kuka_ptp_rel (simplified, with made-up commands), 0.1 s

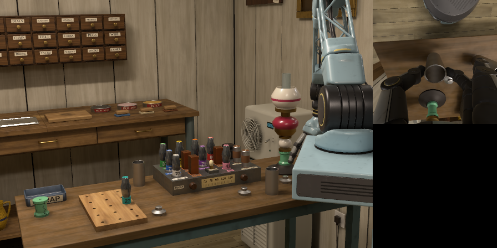R joints 75 36 -5 121 13 25 -128, 168 -534 120, 4 2 -100, 81 58 4, 42, tips 0 -33 175, 30 102 174, 0 32 177, -30 97 175. Torso joints 563. Base. Camera 44 1346 669, 33 -92 -21, -94 -33 -3

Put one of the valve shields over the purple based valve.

GRIP(27.3)
